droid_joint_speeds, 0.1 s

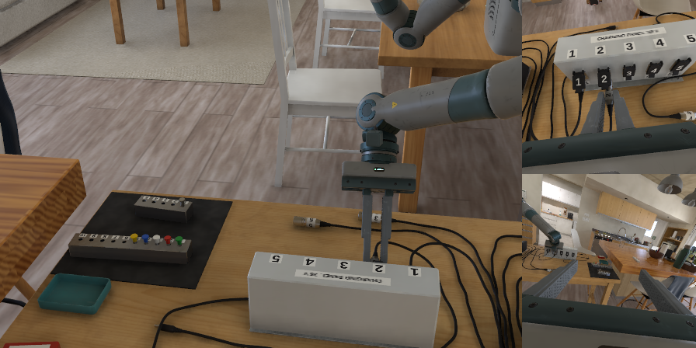R joints 31 27 -3 124 -88 69 -30, 566 -104 377, 32 95 -7, 94 -31 14, 128. L joints 86 91 -115 118 43 -90 -50, 366 712 73, -3 65 -76, 100 4 0, 17. Torso joints 741. Camera 371 1614 761, 18 -85 -50, -98 -19 -3

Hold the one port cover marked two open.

[0.00, 0.00, 0.00, 0.00, 0.00, 0.00, 0.00, 0.00, -0.06, -0.02, -0.03, -0.10, -0.03, 0.12, 0.00, 1.00, 0.000]
